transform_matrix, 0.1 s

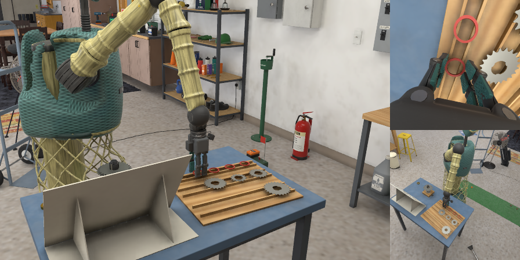R 628 -390 42, 0 0 -100, 55 -84 0, 40. Base. Camera 772 -1744 716, -11 93 -35, 99 12 1
matrix: 0.838 0.546 0.002 0.628 0.546 -0.838 -0.001 -0.390 0.001 0.002 -1.000 0.042; gripper: 0.040
base: 0.000 0.000 0.000

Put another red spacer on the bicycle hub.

matrix: 0.837 0.546 0.002 0.610 0.546 -0.837 -0.001 -0.400 0.001 0.002 -1.000 0.073; gripper: 0.030
